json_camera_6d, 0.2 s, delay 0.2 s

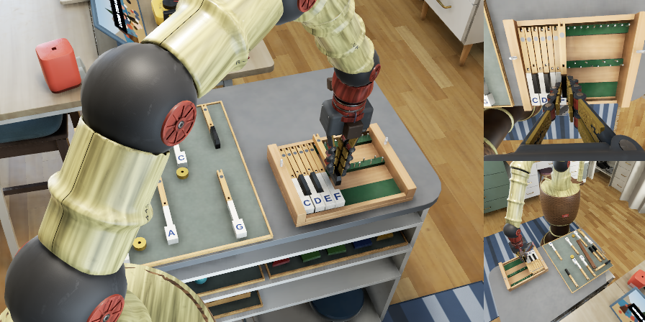R 204 8 1255, -1 66 75, 96 -19 19, 10. Base. Camera 1754, 1 -66 -75
{"arm": {"position": [0.204, 0.008, 1.255], "rotation": [-0.267, -0.723, 0.637, 0.964, -0.190, 0.188], "gripper": 0.010}, "base": [0.000, 0.000, 0.000]}

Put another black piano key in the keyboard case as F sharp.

{"arm": {"position": [0.204, 0.016, 1.263], "rotation": [-0.274, -0.722, 0.635, 0.962, -0.196, 0.192], "gripper": 0.000}, "base": [0.000, 0.000, 0.000]}
